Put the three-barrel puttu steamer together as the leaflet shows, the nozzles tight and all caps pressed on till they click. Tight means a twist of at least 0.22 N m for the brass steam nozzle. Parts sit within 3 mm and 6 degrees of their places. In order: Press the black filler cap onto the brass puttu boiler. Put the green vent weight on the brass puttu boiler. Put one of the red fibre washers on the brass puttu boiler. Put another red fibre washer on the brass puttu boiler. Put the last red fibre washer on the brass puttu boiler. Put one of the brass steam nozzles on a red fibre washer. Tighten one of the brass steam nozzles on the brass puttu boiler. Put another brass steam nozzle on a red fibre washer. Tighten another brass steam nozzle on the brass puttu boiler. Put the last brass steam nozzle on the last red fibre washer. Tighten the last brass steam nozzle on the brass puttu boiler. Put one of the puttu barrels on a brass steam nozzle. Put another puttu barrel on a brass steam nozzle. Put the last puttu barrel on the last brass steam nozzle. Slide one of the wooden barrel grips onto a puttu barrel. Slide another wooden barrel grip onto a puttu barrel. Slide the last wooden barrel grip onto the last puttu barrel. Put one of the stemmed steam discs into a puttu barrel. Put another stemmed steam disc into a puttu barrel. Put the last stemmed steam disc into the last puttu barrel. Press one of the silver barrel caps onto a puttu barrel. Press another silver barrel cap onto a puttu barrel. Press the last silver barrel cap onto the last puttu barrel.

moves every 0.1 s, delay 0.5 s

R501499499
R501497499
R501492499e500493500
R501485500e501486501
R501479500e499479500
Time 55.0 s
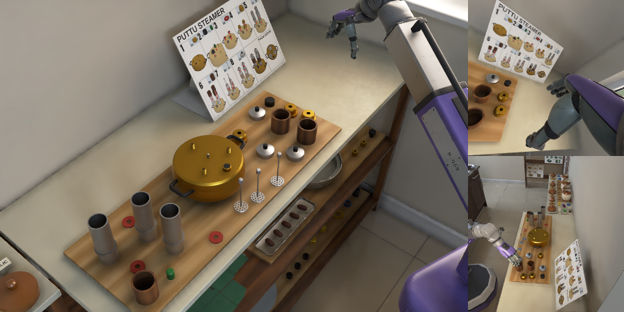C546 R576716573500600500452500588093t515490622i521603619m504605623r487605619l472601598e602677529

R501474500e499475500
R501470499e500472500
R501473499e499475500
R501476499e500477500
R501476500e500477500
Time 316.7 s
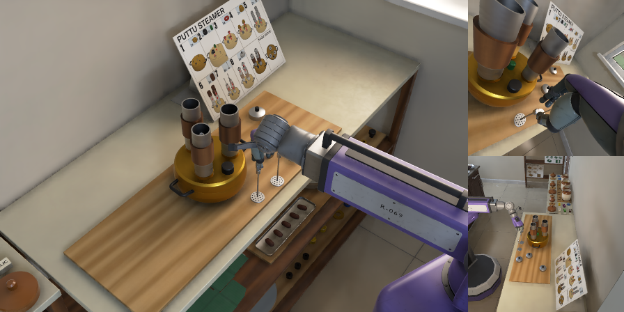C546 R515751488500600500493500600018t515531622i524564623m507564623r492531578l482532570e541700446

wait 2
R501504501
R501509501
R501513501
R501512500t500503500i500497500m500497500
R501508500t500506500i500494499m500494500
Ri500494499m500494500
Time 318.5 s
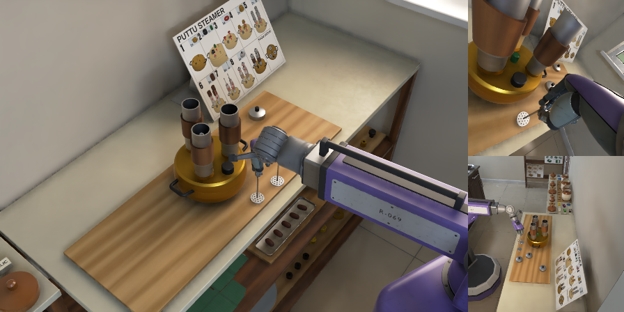C546 R515758488500600500493500600004t516538621i523557622m506558623r492530576l482531568e541706446

Ri500497499r500499496l501500497
hold
R501498500m500496498r500500497
R501493500
R501487500t499506498i500499500r499501498l500500501
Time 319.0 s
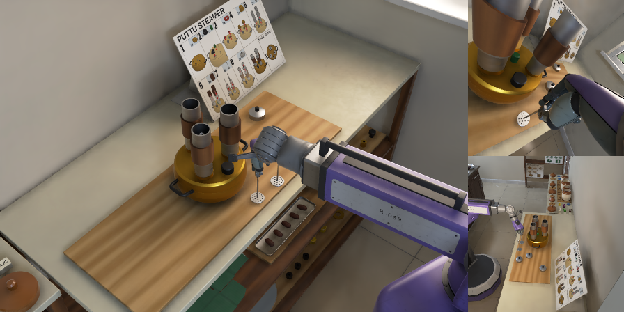C546 R515758488500600500493500600004t515538622i523556622m506557623r492529570l483531561e541706446

R501477500t499505499m500497499l500500502
R501465500r499501500
R501454501t500504499l500501503
R501445502t500503499i499500500r500501501l501501503
R500441502r500501501l501500504
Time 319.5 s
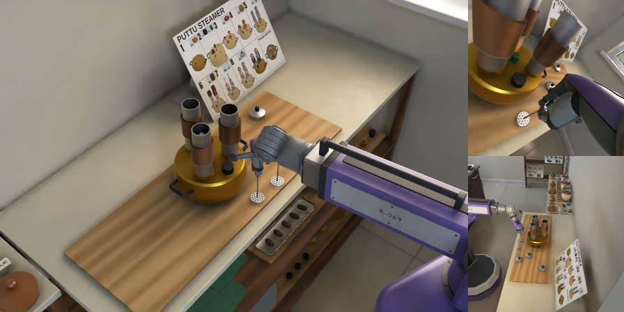C546 R515757488500600500493500600003t515538622i524556621m506557623r492528566l484531558e541706446

R499439503t499502499m500497499r500500501
R498440504r500500502l500500504
R497440506t499503499
R495441508t500505498i500499500
R493442511t500506497m500496498r500500497l501500500
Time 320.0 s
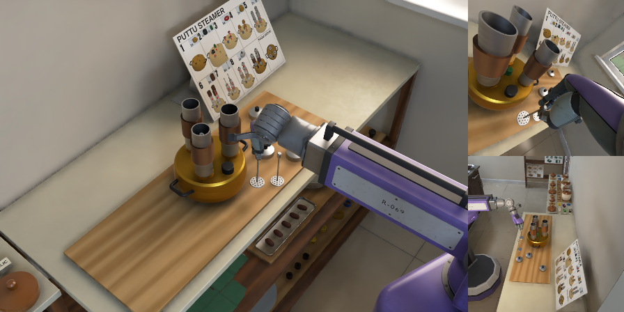C546 R514736489500600500493500600004t515538622i523556622m506558623r492530568l483531560e541687446

R489446516t500507497i500498499m500495498l501500498
R485453521t500507498i500497499r500499496
R481466527t500510497i499495499m500493497r500499496l501500497
R477481531t501511496r500499496l501500497
R477493531t501510496i499496499r500500496
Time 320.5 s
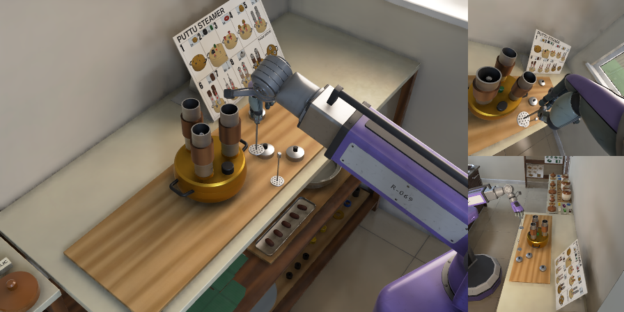C546 R513710491500600500493500600005t514537622i523556622m506558623r492530572l483531564e538667449

R480500527t500507498i500498500m500495498l500500498
R485503520t500506498r499500497
R491506513r499501498l501500501
R496507507t500504499i499500500m500496499r499501500l501500503
R500506503t500503499r500501502l501500504
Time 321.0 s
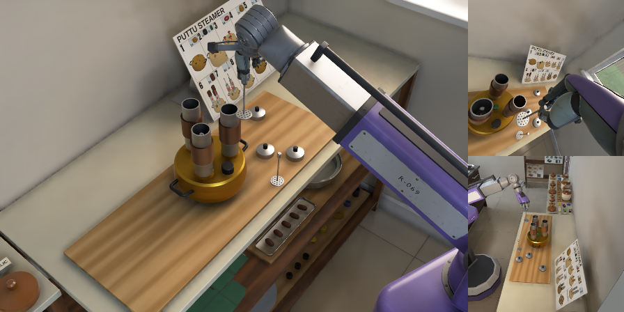C546 R504690501500600500493500600003t515538622i523556621m506557623r492529567l483531559e528650460

R502503500m499497499r500500503l501501505
Rt500502499i501500500r500500504l500501505
Rr499500504l500501505
R501499500r499501503l500501504
Rr500501502l500500504
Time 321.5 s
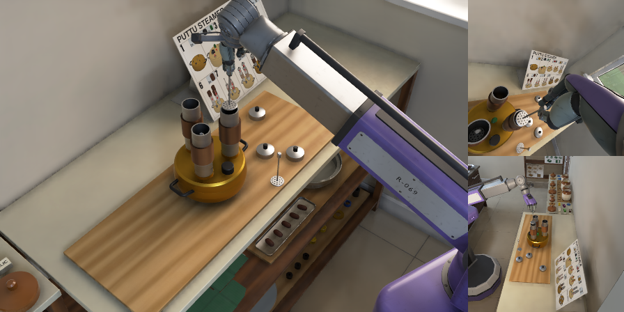C546 R496692511500600500493500600004t515538622i523556621m507558624r492529565l483531558e521651468

Rm500498499r500500501
Rt500502500r500500501
Rr500500501l501501502
hold
hold
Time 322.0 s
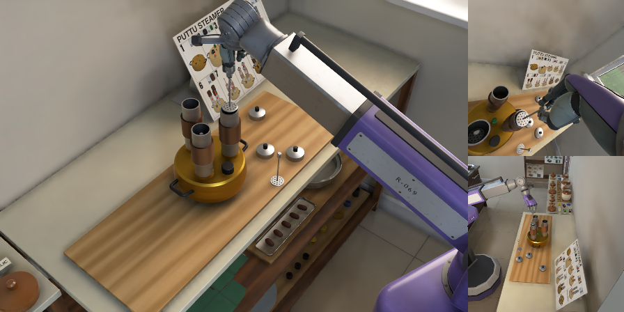C546 R496693511500600500493500600005t515537622i524556622m506557624r491530572l482531564e521652468

R501500501
R501502502t500502499
R501505502r499500500l500500502
R501506501i500501500
R501509500
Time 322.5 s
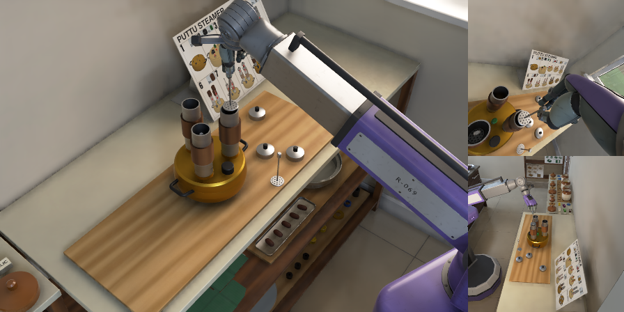C546 R496694511500600500493500600005t515536623i524556622m506557624r492531575l482532567e521652468

R501512499
R501521498502500500500
R501529497
R501535497502500499500i499499500l501501500
R502535498t500503499
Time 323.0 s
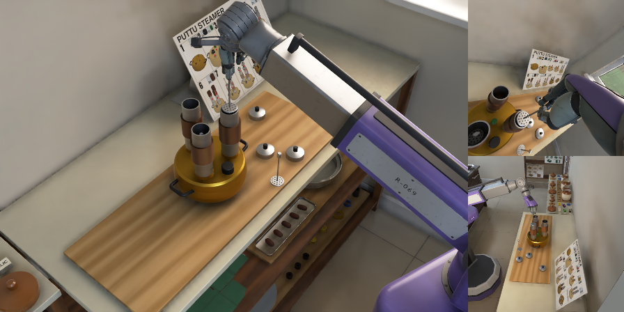C546 R496696512500600500493500600005t515536622i524557622m506557623r491531576l482531568e520655469

R502534499501500500500l501500500
R502532499t500505499i500499500r501499498l501500499
R501523499t500506498i500498500m500497499r501499496l501500498
R501514500t500506498l501500497
R502506500t500505498m500496498r500499496l501500497
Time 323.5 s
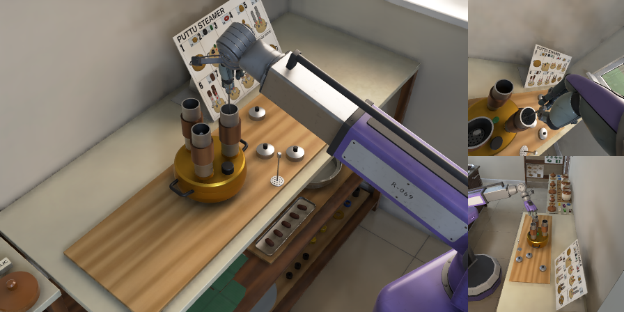C546 R496707511501600502493498600006t515536622i524557622m506557623r491531576l482532568e520664467

Rt499503499r500500497
Ri500499500m500497499l501500500
Rt499502499r499500500l501500502
Rm500498499r499500501l500500503
R501499499t500502499r500500502
